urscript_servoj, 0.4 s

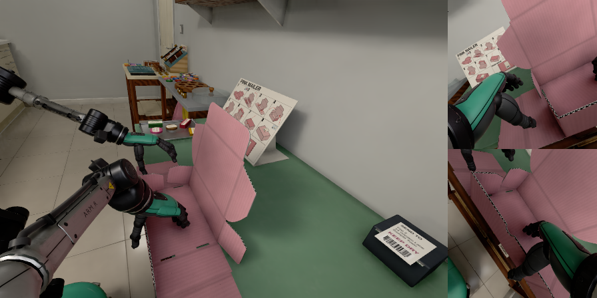R joints 63 42 -96 108 32 -56 60, 417 -62 24, -10 -6 -99, 91 39 -12, 96, tips 16 -8 123, 21 106 124, 4 107 125, -13 107 122, -28 104 102. L joints 9 51 -41 116 -5 -41 72, 468 159 64, 33 -22 -92, -94 0 -33, 86, tips 15 4 124, 21 -98 125, 4 -97 125, -12 -98 122, -28 -98 106. Torso joints 317. Base. Camera 375 -423 457, 43 76 -49, 89 -44 9
servoj([1.1007, 0.7260, -1.6727, 1.8843, 0.5611, -0.9812, 1.0536]) # right
rq_move(0) # right
set_thumb([0.016, -0.008, 0.123]) # right
set_index([0.021, 0.106, 0.124]) # right
set_middle([0.004, 0.107, 0.125]) # right
set_ring([-0.013, 0.107, 0.122]) # right
set_little([-0.028, 0.104, 0.102]) # right
servoj([0.1652, 0.8894, -0.7209, 2.0224, -0.0870, -0.7076, 1.2596]) # left
rq_move(26) # left
set_thumb([0.015, 0.004, 0.124]) # left
set_index([0.021, -0.098, 0.125]) # left
set_middle([0.004, -0.097, 0.125]) # left
set_ring([-0.012, -0.098, 0.122]) # left
set_little([-0.028, -0.098, 0.106]) # left
set_torso([0.317])
set_base([0.000, 0.000, 0.0000])

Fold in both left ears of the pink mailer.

servoj([1.1025, 0.7067, -1.6816, 1.8433, 0.6197, -0.9810, 1.0204]) # right
set_thumb([0.015, -0.008, 0.123]) # right
set_index([0.022, 0.106, 0.124]) # right
set_middle([0.004, 0.109, 0.127]) # right
set_ring([-0.012, 0.106, 0.122]) # right
servoj([0.1310, 0.8960, -0.7009, 2.0327, -0.1687, -0.7063, 1.2738]) # left
rq_move(27) # left
set_index([0.022, -0.097, 0.125]) # left
set_middle([0.004, -0.097, 0.126]) # left
set_base([0.000, 0.000, 0.0001])
